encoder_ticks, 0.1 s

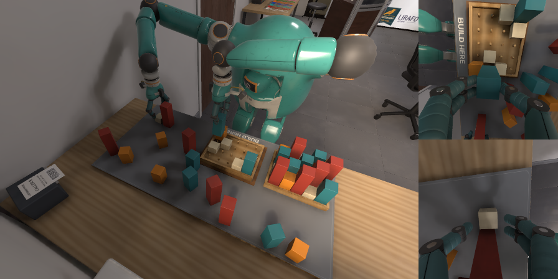R joints 81 107 -70 125 -86 69 41, 382 -387 828, 0 0 -100, -100 2 0, 54, tips 0 -36 145, 12 35 147, -12 35 147. L joints 136 33 -88 101 -69 77 97, 389 -74 936, -1 0 -100, 100 7 -1, 32, tips 0 25 145, 12 -24 147, -12 -25 146. Torso joints 395. Base. Camera 900 151 1406, -61 -31 -73, -48 88 2
2970,3267,1251,3476,1074,2831,2514,54,0,-36,145,12,35,147,-12,35,147,3591,2421,1042,3198,1268,2927,3157,32,0,25,145,12,-24,147,-12,-25,146,395,0,0,2048

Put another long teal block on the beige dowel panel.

2970,3267,1251,3475,1074,2831,2514,55,0,-37,145,12,35,147,-12,35,147,3588,2416,1024,3202,1262,2907,3158,18,0,8,139,12,-11,142,-12,-12,143,395,0,0,2048
